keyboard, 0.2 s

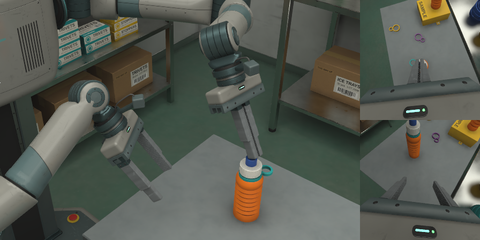R -47 786 862, 56 82 -10, -19 2 -98, 92. L 163 710 871, 32 88 -35, -74 0 -67, 3. Camera 908, 0 58 81, 100 0 0

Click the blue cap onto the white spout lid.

L> f1 z3
